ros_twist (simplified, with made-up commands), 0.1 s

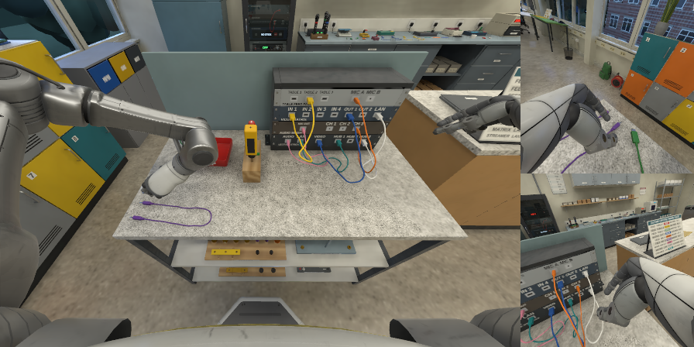R 520 -468 1162, 45 46 -77, 71 -71 0, 14, tips 15 29 134, 16 72 136, 7 47 80, -11 43 71. L 481 330 979, 43 56 -71, 84 -53 10, 15, tips 15 -29 134, 17 -73 135, 7 -47 80, -11 -43 71. Base. Head 0 48. Camera 134 -2 1411, 67 0 -74, 0 -100 0

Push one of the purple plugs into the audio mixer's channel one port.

right_twist: {linear: {x: 0.000, y: 0.000, z: 0.000}, angular: {x: 0.00, y: 0.00, z: 0.00}}
right_gripper: {position: 0.014}
right_thumb: {thumb_x: 0.000, thumb_y: 0.000, thumb_z: 0.000}
right_index: {index_x: 0.000, index_y: 0.000, index_z: 0.000}
right_middle: {middle_x: 0.000, middle_y: 0.000, middle_z: 0.000}
right_ring: {ring_x: 0.000, ring_y: 0.000, ring_z: 0.000}
left_twist: {linear: {x: -0.041, y: -0.025, z: -0.122}, angular: {x: -0.01, y: 0.29, z: 1.19}}
left_gripper: {position: 0.015}
left_thumb: {thumb_x: 0.000, thumb_y: 0.000, thumb_z: 0.000}
left_index: {index_x: 0.000, index_y: 0.000, index_z: 0.000}
left_middle: {middle_x: 0.000, middle_y: 0.000, middle_z: 0.000}
left_ring: {ring_x: 0.000, ring_y: 0.000, ring_z: 0.000}
cmd_vel: {linear: {x: 0.000, y: 0.000}, angular: {z: 0.00}}
head: {pan: 0.00, tilt: 0.00}
